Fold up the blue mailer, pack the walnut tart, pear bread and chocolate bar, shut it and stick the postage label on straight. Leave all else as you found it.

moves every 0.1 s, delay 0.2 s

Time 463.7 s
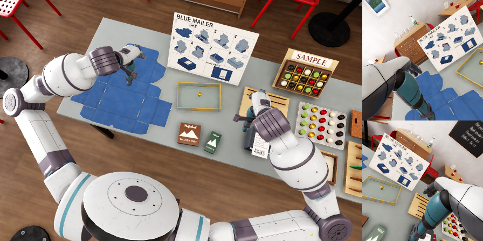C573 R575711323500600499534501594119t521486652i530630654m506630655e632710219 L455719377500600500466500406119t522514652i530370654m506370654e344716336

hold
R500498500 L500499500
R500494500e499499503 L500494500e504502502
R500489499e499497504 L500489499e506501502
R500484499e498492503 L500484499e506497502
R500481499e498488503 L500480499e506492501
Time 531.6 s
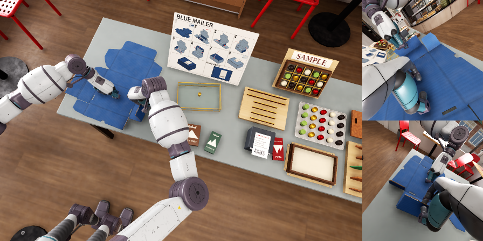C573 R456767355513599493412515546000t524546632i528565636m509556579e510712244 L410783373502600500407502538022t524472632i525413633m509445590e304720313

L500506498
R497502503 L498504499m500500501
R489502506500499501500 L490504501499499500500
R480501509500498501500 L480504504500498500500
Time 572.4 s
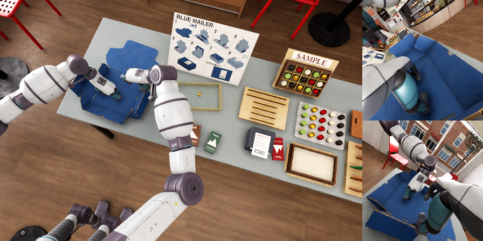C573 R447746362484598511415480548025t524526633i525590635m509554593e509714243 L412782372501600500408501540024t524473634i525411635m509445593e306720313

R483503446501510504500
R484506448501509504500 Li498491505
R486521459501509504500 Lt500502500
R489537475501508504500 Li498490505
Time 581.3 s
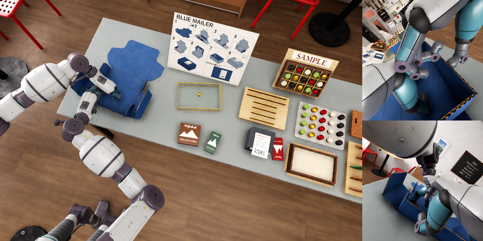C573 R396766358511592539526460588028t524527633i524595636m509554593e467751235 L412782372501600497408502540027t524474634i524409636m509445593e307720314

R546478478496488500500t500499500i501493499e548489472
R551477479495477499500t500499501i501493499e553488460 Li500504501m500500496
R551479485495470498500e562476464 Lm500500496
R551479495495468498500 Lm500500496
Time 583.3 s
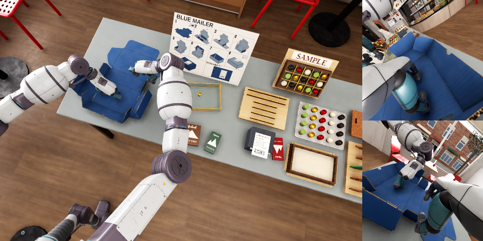C573 R457762389482598507409481538025t524526633i525590635m509554593e493704269 L413783372500600500408500539022t524471631i525412632m509446590e306720313

hold
hold
R500502501
R501504501t500501500i500498500
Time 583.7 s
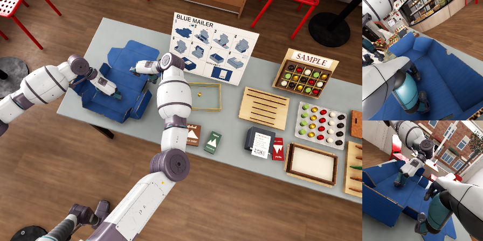C573 R457762389484598507409482538025t524527633i525590635m509554593e493704269 L413783372500600500408500539022t524471631i525412632m509446591e306720313

R504512500500501500500t500504500i501495500 L497515499
R506519499500502500500i501495500 L497516499
R504521499t500504500 L497517499
R501519501t500501499i500498499m500500499 L497518499
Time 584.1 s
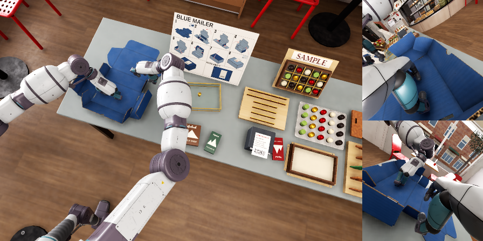C573 R459765389484598507410482539020t524529633i525586635m509554593e493705268 L413783372500600501408500539022t524471631i525412632m509446591e306720313

R498518503t500504498i500495498m500500497e496502502
R498516503t499500500i500499500m500501500
R499510503t500500501i500499500m500501500
Rt500499501i500502501m500500501
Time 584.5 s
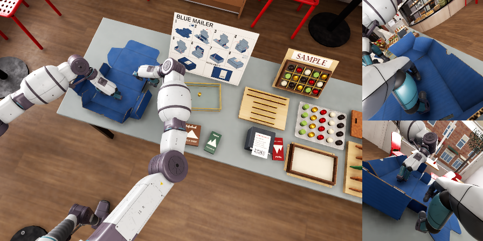C573 R459771389484598507410482540016t524532632i526583634m509554592e491707268 L413783372500600501408500539022t524471631i525412632m509446591e306720313

Lm500500499
hold
hold
Lm500500499
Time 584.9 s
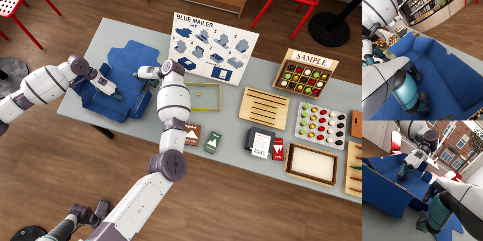C573 R458773389484598507410483540017t524532633i526584635m509554592e491707268 L413783372500600501408500539022t524471631i525412632m509446590e306720313

hold
R500501502
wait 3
Rt500502500i500498500
Rt500505500i500495500
hold
Ri500495500
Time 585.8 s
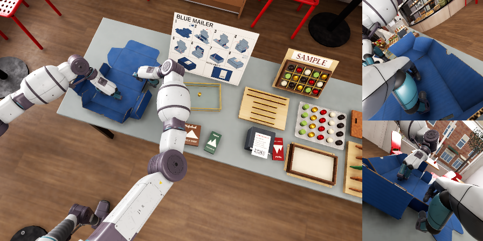C573 R458772389484598507410483540014t524533633i526582635m509554592e491707268 L413783372500600501408500539022t524471631i525412632m509446590e306720313

Rt500502500i501495500
hold
Rt500502500i501495500
Rt500503500i500496500
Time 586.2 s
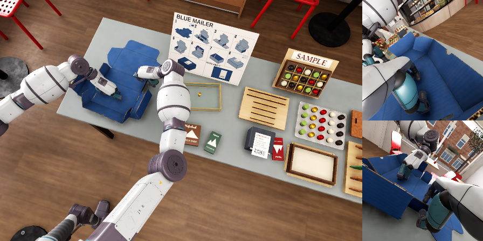C573 R458772389484598507410483540007t524537633i527576635m509554592e491707268 L413783372500600501408500539022t524471631i525412632m509446590e306720313

Ri500496500
Rt500504500i500495500
Rt500504500
Rt500504500i501495500
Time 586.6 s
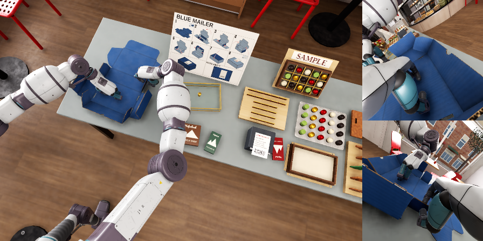C573 R458772389484598507410483540002t524540633i527571635m509554592e491707268 L413783372500600501408500539022t524471631i525412632m509446590e306720313

Rt500504500i501496500
Rt500504500
Rt500505500i500498500
Rt500503498i500497498
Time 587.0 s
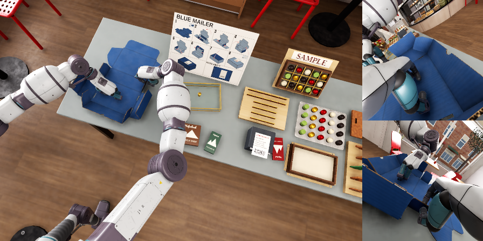C573 R458772389484598507410483540000t524544634i528566635m509554592e491707268 L413783372500600501408500539022t524471631i525412632m509446590e306720313

Rt501507495i501492495m500500497
Rt502512492i503487491m500499496
Rt502513493i503486492
Rt502514493i503486492m500500496
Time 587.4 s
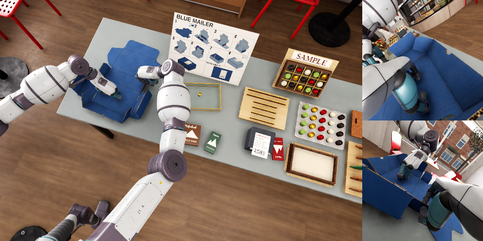C573 R458772389484598507410482539000t524546633i528566635m509554590e491707268 L413783372500600501408500539022t524471631i525412632m509446590e306720313

Rm500500496
R501501501499500499500t502513493m500500496
R497499499499500495500m500500496
R493497496499500490500
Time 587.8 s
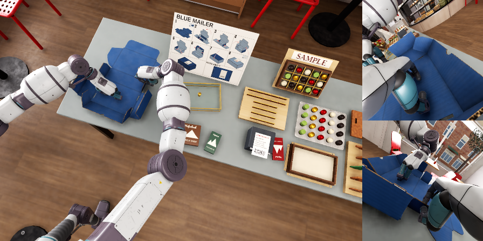C573 R458772389484598507410482539000t524547633i528566635m509554586e491707268 L413783372500600501408500539022t524471631i525412632m509446590e306720313

R488495493498501484500m500500496
R485496491497501480500
R484497490498501480500
R485498487500501484500i503486491m500501498
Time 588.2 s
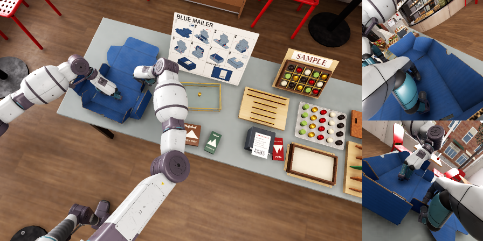C573 R454770386504600505409502540000t524547633i528566635m509554581e495704267 L413783372500600501408500539022t523471631i525412632m509446590e306720313

R488499484502501490500
R491501482504500495500 Lm500500499
R494503481506500499500e521504478
R494505479507499501500
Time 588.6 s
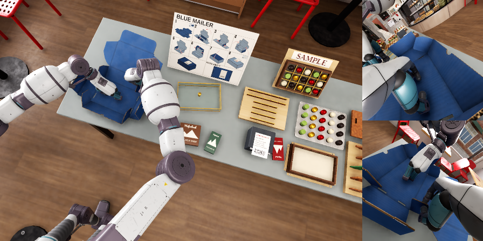C573 R450767381521597509411515542000t524547633i528566636m509555579e501702263 L413783372500600501408500540022t523471631i525412632m509446589e306720313

R495507479507498503500 Li499498503
R496510480507498503500
R497511481507498502500
R497513483506499501500
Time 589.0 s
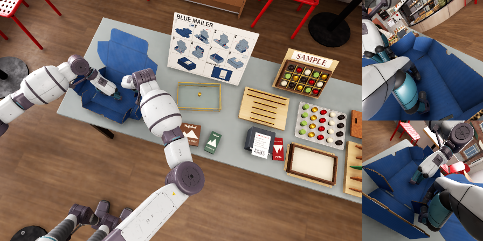C573 R448768374519596519410509542000t524547632i528566636m509555579e509706252 L413783372500600501408500540022t523471631i525412632m509446589e306720313

R497514486505499501500
R498514489504499500500
R499512493 Lm500500499
R500510497501500500500
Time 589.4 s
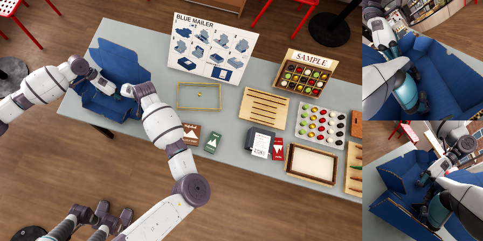C573 R446772368517594529409504541000t525547632i528566636m509555579e512709243 L413783371500600501408500540022t523471631i525412632m509446589e306720313

hold
hold
hold
Rt501512494i503485490m500501499 L497502500t501498502i500500503
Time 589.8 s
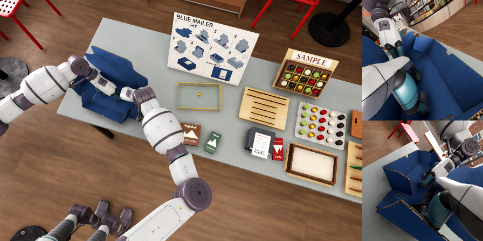C573 R446773367517594531409503541000t525547632i528566635m509555579e513710242 L413783371500600501408500540022t523471631i525412632m509446588e306720313

L497486500500498500500t501494501i500504502m500500499
L496472499502488495500t502489498i501508499m500500497
L493463495504477490500t501489497i501510497m500500496e450503481
L486469485504470487500t500505501i500498501m500500506e436508469
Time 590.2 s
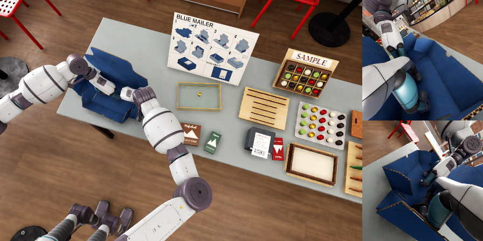C573 R446773368517594531409503541000t525547632i528565635m509556578e513710242 L412777372502600502406501533015t524466632i526415633m509446587e301720313

L482473479505468485500i499495503
L479478475505468485500t499509503i499494503
L479481473505470485500
L482488473504473486500
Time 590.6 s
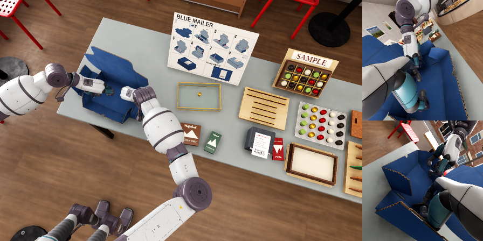C573 R446773368517594531409503541000t525547632i528565635m509556578e513710242 L405763364519597515404522485020t524470633i525414635m509446593e275723299

L484495474504476488500e470523450
L486501475504477489500e481529446
L487510475504476489500e489534440
L488516475504475489500e498538434
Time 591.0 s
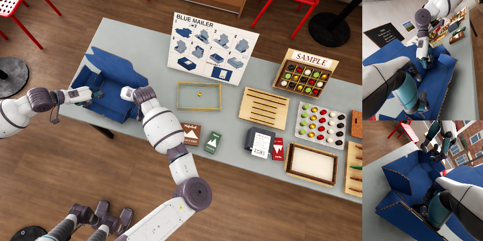C573 R446773367517594531409503541000t525547632i528565635m509556578e513710242 L398761354529592528420539455020t524470634i525414635m509446593e261732279

L489521474505474489500e508542427
L489522474505474489500e518545420
L491520477504477491500e523538427
L494512487503486495500e516522455
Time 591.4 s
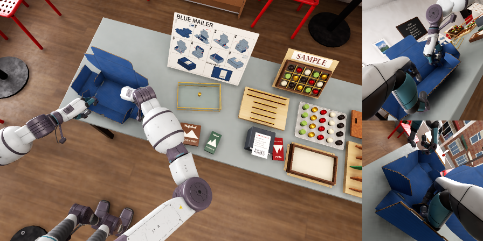C573 R446773368517594531409503541000t525547632i528565635m509556578e513710242 L394767346531586541444551435020t524470634i525414635m509446593e262748251

hold
R500506500
hold
hold
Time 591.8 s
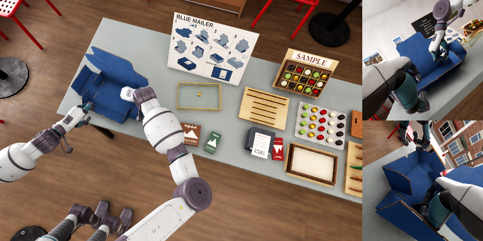C573 R446773367517594531409503541000t525547632i528565635m509556578e513710242 L392769343530583546455555430020t524470634i525414635m509446593e266753240

hold
L500501499
Rt500512495 L500501498
hold
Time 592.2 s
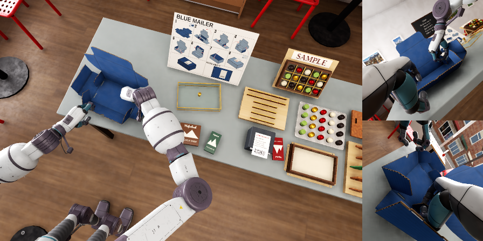C573 R446773367517594531409503541000t525547632i528565635m509556578e513710242 L392769343530583547455555430020t524470634i525414635m509446593e266754239

hold
hold
L503508508t500499500
L506515516t500497499i500503499m500500499
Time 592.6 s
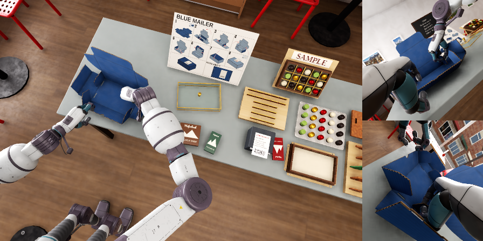C573 R446773367517594531409503541000t525547632i528565635m509556578e513710242 L392769342530583547455555430020t524470634i525414635m509446593e266754239

L508518520t500498500i500501500m499500500
Ri503485489 L508516519t500499500i500501500
L505511512t501496499i501504499m500500498
Lt500501500i500500501m500500501
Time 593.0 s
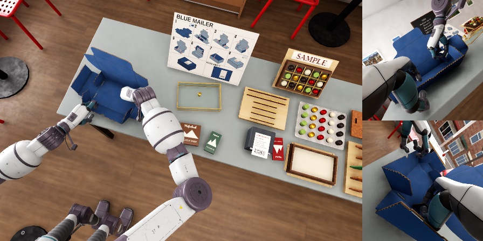C573 R446773367517594531409503541000t525547632i528565635m509556578e513710242 L395775349530583547455555430017t524468633i525415635m508446592e271756242

Lt500498499i500503499m500500499
Lt500501501i500499501m500500501
hold
Lm500500501
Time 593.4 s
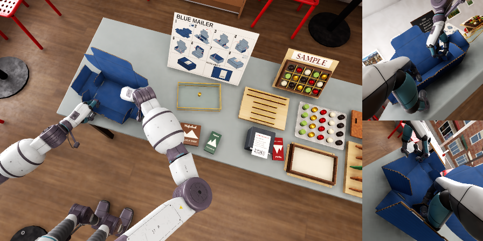C573 R446773367517594531409503541000t525547632i528565635m509556578e513710242 L395776350530583547455555430016t524467634i526417635m508446592e272756243

L501501501
L501500502
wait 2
L500501500
hold
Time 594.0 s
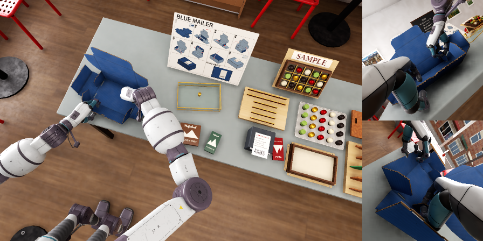C573 R446773367517594531409503541000t525547632i528565635m509556578e513710242 L396776351530583547455555430016t524467634i526416635m508446593e272756243

Lt500496500i500504500
Lt500495500i500505500
Li500505500
Li501505500
Li501505500
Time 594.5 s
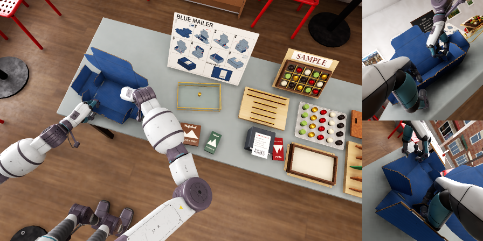C573 R446773367517594531409503541000t525547632i528565635m509556578e513710242 L396776350530583547455555430009t524463634i526421635m508446593e272756243

Rt500511496i503484489 Lt500499500i501505500
Lt500498500i501505500
Lt500496500i500505500
Lt500496499i500505500
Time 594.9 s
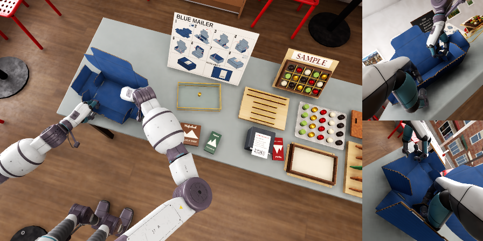C573 R446773367517594531409503541000t525547632i528565635m509556578e513710242 L396776350530583547455555430004t524461634i527427636m508446593e272756243

Lt500495499i500505500
Lt500496500i501505500
Lt500496500
Lt500499499i501503498
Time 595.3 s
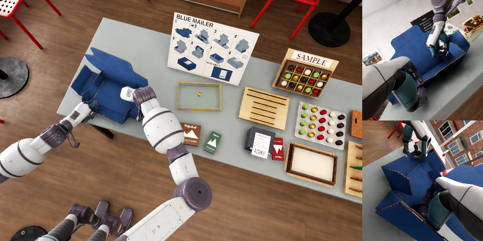C573 R446773367517594531409503541000t525547632i528565635m509556578e513710242 L396776350530583547455555430000t524457633i527432636m508446593e272756243

Lt500493496i501508495m500500497
Lt501488493i502513491m500501496
Lt502486493i503514491
Lt502485493i503515491m500500496
Lt502486493m500500496
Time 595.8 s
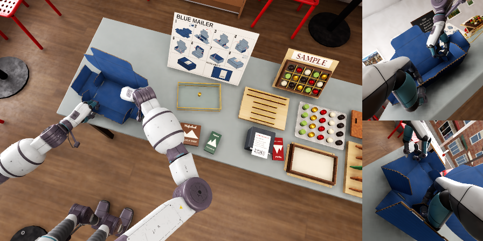C573 R446773367517594531409503541000t525547632i529565635m509556578e513710242 L396776351530583547455556430000t524455632i527432635m508447589e272756243

Lm500500496
Lm500500496
hold
R501504501499499500500 L501502497499499500500m501500496
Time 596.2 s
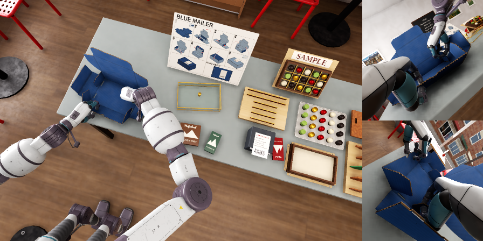C573 R446773367517594531409503541000t525547632i529565635m509556578e513710242 L396776351530583547456556430000t525455633i528432636m508446585e272756242

R501504502499497500500 L504503494499496500500
R502504503499495499500 L506503491500494501500m500499497
R502504504499494499500 L507503490500493502500
R502504504499493500500 L507503491499493502500
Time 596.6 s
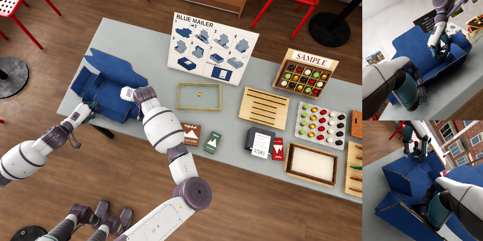C573 R446773368516594531407503536000t525546633i529565635m509556578e513710243 L397776348528583549461556427000t525454632i528432636m509446580e277760237

R502504505499493500500 L507503492499493501500t501487494m500499499
R501504504499494500500 L505503494499495501500
L503503496
hold
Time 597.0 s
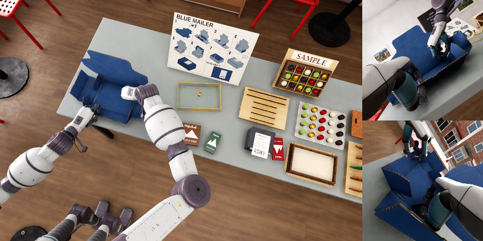C573 R446773369513594532404503529000t525546633i529565635m509556578e511709245 L399776346523583551467556424000t525454632i528432636m509444579e286764229

hold
hold
R501505501504500499500 L502500506491501504500e495495530
R501505500507500498500 L504496512483501508500e497491554
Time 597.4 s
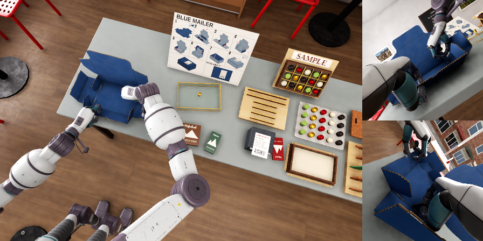C573 R446773369513594532404503528000t525546633i529565635m509556578e511709245 L399776345523583551467556424000t525454632i528432636m509444579e287765228

R501506500509500498500 L505496516481501509500e504489560
R501505501509499498500 L505498514481501509500
R500505499509499498500 L504501513483501508500
R500504499510500498500e506504488 L504502513484501507500
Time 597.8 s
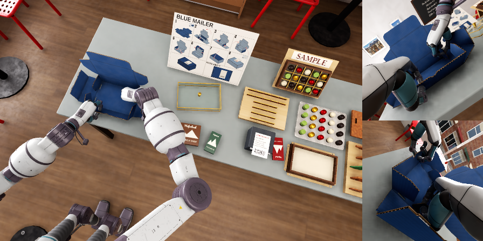C573 R447774370515588544404502528000t525546633i529565635m509556578e513711240 L400773350513595529462531413000t525454632i529433635m509444579e289761248

R500504500510500498500 L504505513485501507500
R500504500510499498500 L504506513486501507500
R500505500509499498500 L503507511489501505500
R500505500509500498500 L503508509493501503500
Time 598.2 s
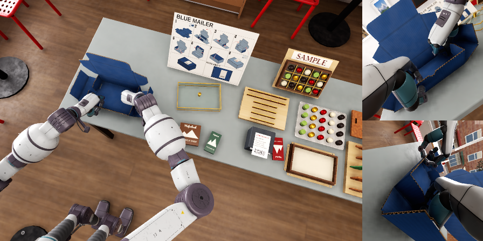C573 R447774370518581556404501528000t524546633i529564635m509556578e515713235 L401772353505599511460512409000t525454632i529435634m509444579e296759262

R500505500510500498500 L502508507496501502500
R499505500509499498500 L502508505
R500505501506499499500
Rt501514494
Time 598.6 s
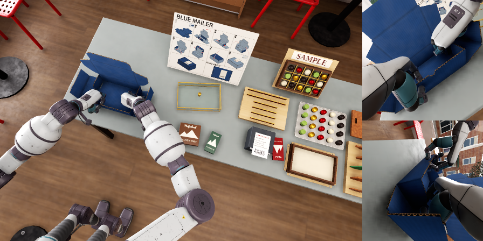C573 R447774370520573566404500528000t524545634i529564634m509556578e516716231 L402773355504600506459507409000t525455632i529435634m509444579e299757267

R500504501
hold
R500504502501500499500
R500504502507501498500 L501508504
R499505501513501496500 L502508506
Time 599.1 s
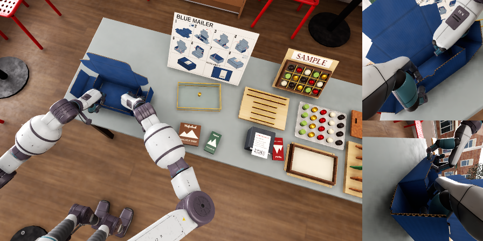C573 R447774370520572567404500528000t524545634i529564634m509556578e516716230 L402773355504600506460507409000t525455632i529435634m509444579e299757267

R499505500516501495500 L502507507
R499504500517501495500 L502508506
R499504500514500496500 L502508505
R499505500511500496500t502515492i502487491
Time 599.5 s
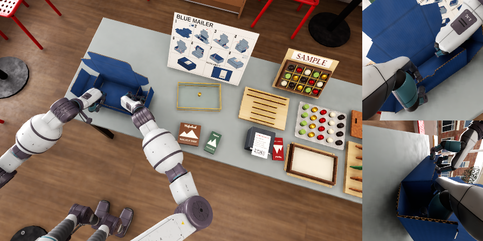C573 R447773370525556579405500530000t524545635i529563634m509556578e512725222 L402773357503600506459507409000t525455632i529436634m509444579e299757268

R500505501510500497500
R499505500509500497500
R499506500
R499506500
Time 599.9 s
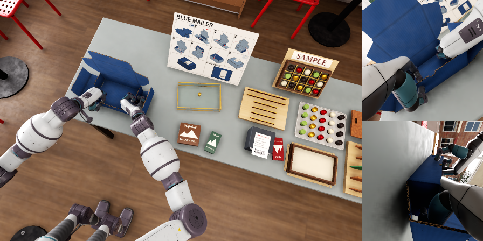C573 R447773370527545585405500530000t525544635i529563633m509556578e508732216 L402773357503600506459507409000t525455632i529436633m509444579e300757268

Rt501516491i502488492
hold
Lt501489496i501508496
Lt500496499i500503499
Lt500501500i500499500
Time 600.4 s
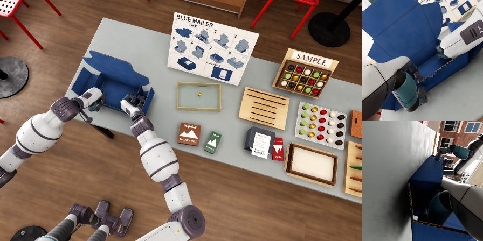C573 R447773370527544586405500530000t525544635i528563633m509556578e508732216 L402773357504600507459507409000t525455632i529436633m509444579e299757268

hold
Lt500501500
Ri502489493 Li500498500
Lt500502500i499497500
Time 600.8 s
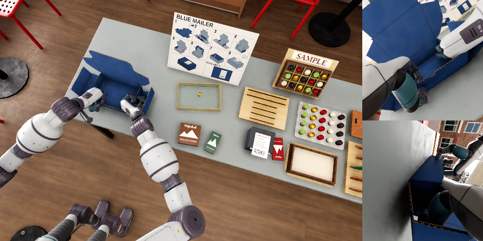C573 R447773370527544586405500531000t525544635i528563634m509556578e508732216 L403774357503600506459507409000t524458633i529436633m509444577e300757268

Lt500507501i499490501m500502505
Lt500510501i498486501m500501511
Lt500513501i498485501
Lt500509501i498490501m500500512
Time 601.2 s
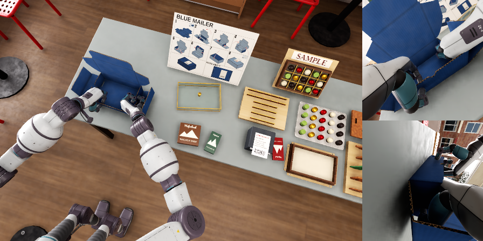C573 R447773370528543586405500531000t524544635i529563634m509556578e508733215 L403774358503600506459507409008t524464633i528426634m509446582e300757268

Lt500502500m500500507
Lt500497500
Rt502517490 Lt500496499
L500500500t500497499
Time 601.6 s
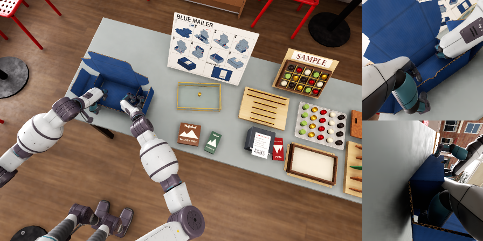C573 R447773370527543586405500530000t524544635i529563634m509556578e508733215 L403774358503600506459507409019t524471634i526417635m509446593e300757268

L500496500
L500490500t500499500
L500480499
Ri501490494 L500471498
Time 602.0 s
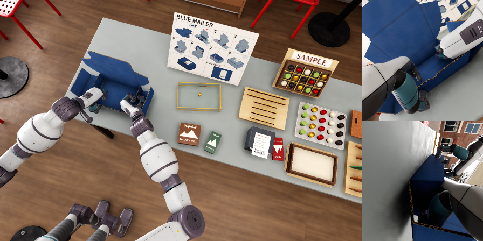C573 R447773370527543586405500530000t524544635i529563634m509556578e508733215 L403772358503600506459507409016t524468633i526417635m509446593e300757269

L501465497t500499500
L501464497500502500500
L499465497502511497500
L497466499504522493500e468484512
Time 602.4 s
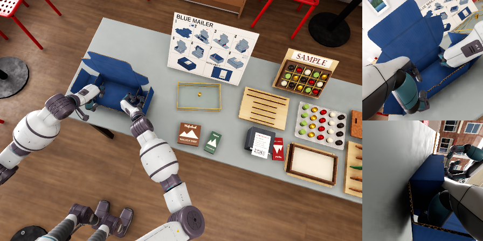C573 R447773370527543586405500530000t525545635i530563634m509556578e508733215 L403759356503600507458507410016t524468633i526417635m509446593e301755273

L490469503505528490500
L483473510504529489500
L477484517504529489500
L473492523504529489500
